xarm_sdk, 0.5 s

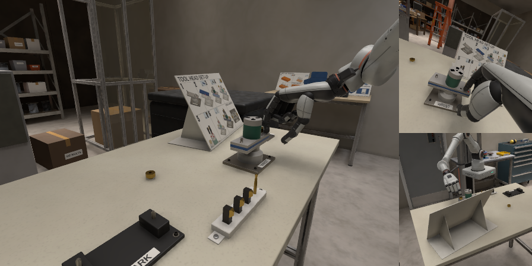R 434 -591 100, 34 12 -93, 86 -44 25, 27, tips 21 32 177, 22 98 177, 9 62 105, -14 57 94, -31 56 85. Base. Camera 417 89 296, 36 -88 -30, -93 -38 0
arm.set_servo_cartesian([433.9, -590.9, 99.8, 164.9, -14.6, 66.9])
arm.set_gripper_position(168)
arm.move_thumb(21.3, 31.6, 176.5)
arm.move_index(21.7, 98.1, 177.3)
arm.move_middle(9.0, 61.5, 104.8)
arm.move_ring(-13.8, 56.8, 93.9)
arm.move_little(-30.6, 55.6, 84.8)
base.move(0.0, 0.0, 0.0)

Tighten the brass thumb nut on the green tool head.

arm.set_servo_cartesian([473.9, -594.0, 99.8, 165.0, -14.7, 67.3])
arm.set_gripper_position(175)
arm.move_thumb(22.1, 32.4, 176.5)
arm.move_index(21.7, 101.1, 178.3)
arm.move_middle(8.8, 61.8, 105.2)
arm.move_ring(-13.8, 56.8, 94.0)
arm.move_little(-30.3, 55.5, 84.8)
